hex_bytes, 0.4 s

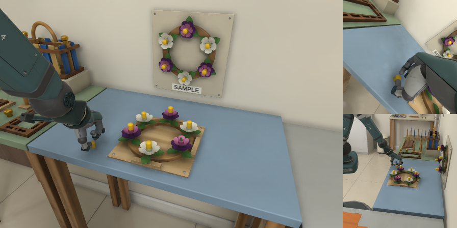R -216 397 474, 0 100 0, 19 0 98, 9, tips 17 30 107, 18 64 108, 6 44 74. Base. Camera 407, 1 52 85, 100 -2 0

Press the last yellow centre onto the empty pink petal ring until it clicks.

8007FA845800800800F4380C8437FF80E7C67F9800800800800800800
